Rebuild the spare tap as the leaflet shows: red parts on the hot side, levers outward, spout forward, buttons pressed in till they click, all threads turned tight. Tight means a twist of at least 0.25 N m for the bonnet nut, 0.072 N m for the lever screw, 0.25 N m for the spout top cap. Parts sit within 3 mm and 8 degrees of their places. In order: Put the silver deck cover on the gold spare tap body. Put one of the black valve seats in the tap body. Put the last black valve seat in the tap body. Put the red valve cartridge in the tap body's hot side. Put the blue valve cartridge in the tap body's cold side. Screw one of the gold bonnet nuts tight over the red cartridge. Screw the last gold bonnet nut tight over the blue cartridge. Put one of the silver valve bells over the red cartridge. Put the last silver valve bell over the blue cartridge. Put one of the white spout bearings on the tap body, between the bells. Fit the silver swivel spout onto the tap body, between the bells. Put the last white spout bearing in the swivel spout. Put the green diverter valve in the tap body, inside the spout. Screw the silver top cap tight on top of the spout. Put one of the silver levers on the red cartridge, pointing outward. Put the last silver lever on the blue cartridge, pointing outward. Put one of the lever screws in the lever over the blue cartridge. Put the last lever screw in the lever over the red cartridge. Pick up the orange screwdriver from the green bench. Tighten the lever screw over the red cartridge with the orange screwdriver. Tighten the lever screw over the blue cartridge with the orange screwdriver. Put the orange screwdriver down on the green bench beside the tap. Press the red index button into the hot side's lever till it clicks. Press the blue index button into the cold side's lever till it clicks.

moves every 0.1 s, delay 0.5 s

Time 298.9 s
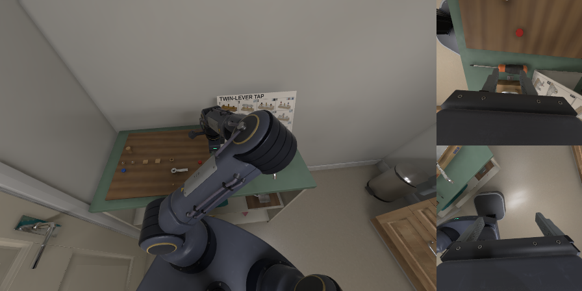C552 R616577274500600500590500457110e572534211 L492653357501600501491500600043e518554294 E525552

L448510489
L453515490e469501528
L458522492
L470524494500501501500
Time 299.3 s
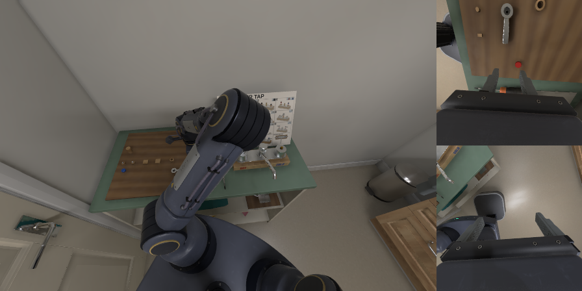C552 R616577274500600500590500457110e572534211 L469656353501600500492500600043e507549303 E525552

L485521496
L495515498500500500500
L499508499
L500503500
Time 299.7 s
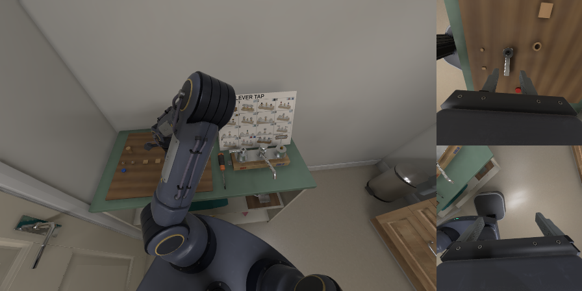C552 R616577274500600500590500457110e572534211 L450660349501600500492500600043e493547314 E525552

hold
hold
hold
hold
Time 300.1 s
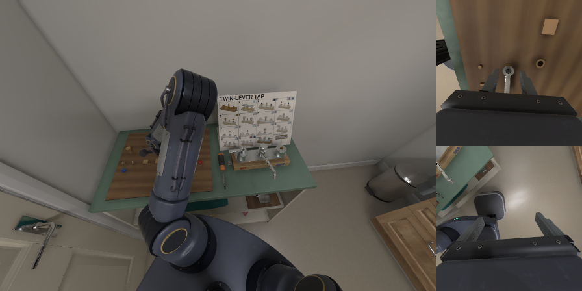C552 R616577274500600500590500457110e572534211 L442670347500600500493500600043e484550323 E525552

hold
L500499499
hold
L500500499
L500500499
hold
L500502499
L500506498500499500500
L500510498
L500513498
L500514498
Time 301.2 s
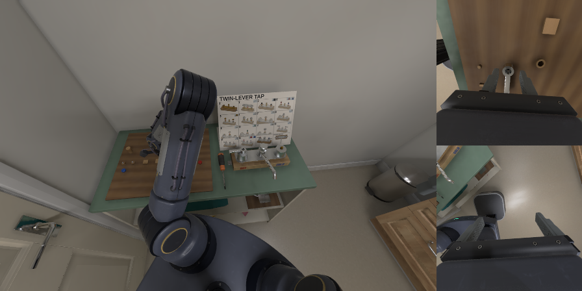C552 R616577274500600500590500457110e572534211 L442671348500600500493500600043e484550324 E525552

L500511499
L500507499
hold
L499500499
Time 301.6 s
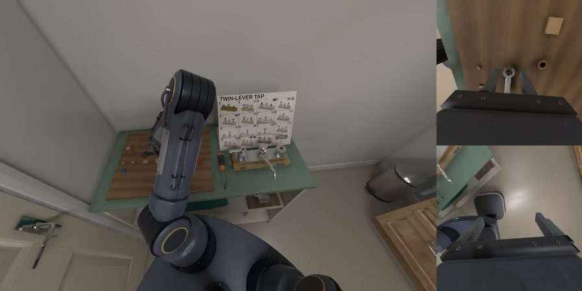C552 R616577274500600500590500457110e572534211 L443672347500600500492500600043e483551326 E525552

hold
L499500500500499500460
L500499500500499500460
L500499499500500500460
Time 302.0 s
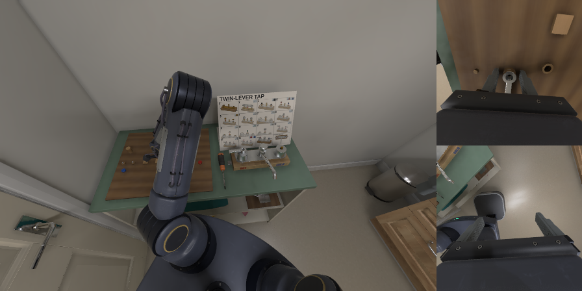C552 R616577274500600500590500457110e572534211 L443678347500600500492500600043e481554329 E525552

hold
L499500499500500500465
hold
hold
hold
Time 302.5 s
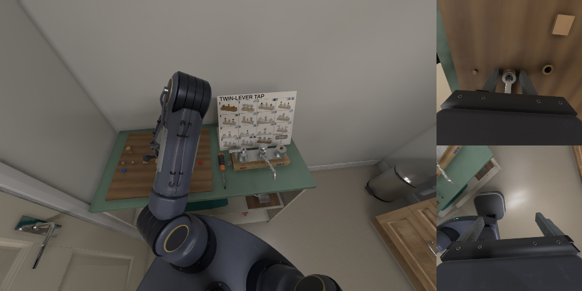C552 R616577274500600500590500457110e572534211 L443678347500600500491500600043e481554329 E525552

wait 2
L500492499
L500481499
L504466500e519485475
L510456501e526483465
L521455502e532485460
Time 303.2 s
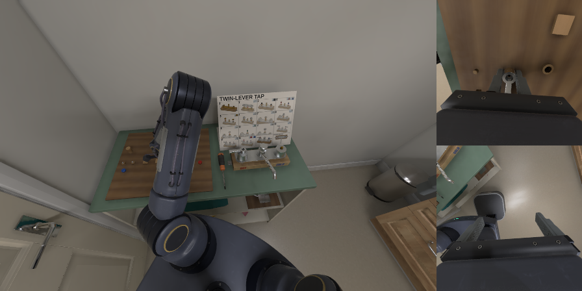C552 R616577274500600500590500457110e572534211 L443678347500600500491500600026e481554329 E525552

L531459504e535491460
L542468507
L548479508
L552488508
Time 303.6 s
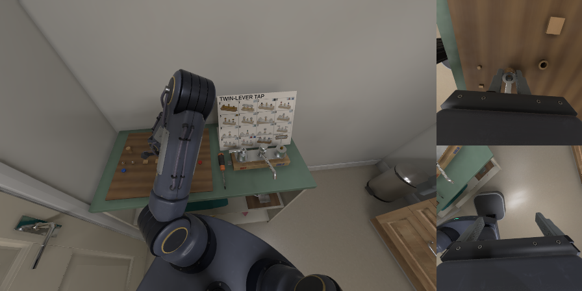C552 R616577274500600500590500457110e572534211 L443670347500600500491500600026e485550323 E525552

L554493508
L555495508
L554495508
L555496508e525515482
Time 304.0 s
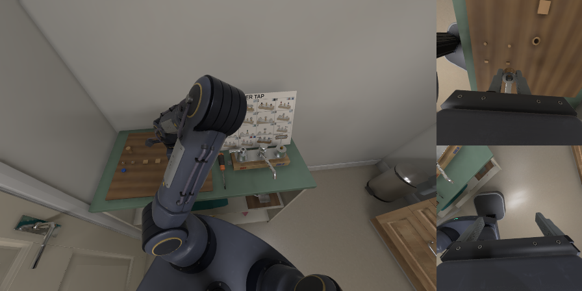C552 R616577274500600500590500457110e572534212 L456653349500600500491500600026e499545306 E525552

L553496508
L553496509
L553495509501499499500
L553495509
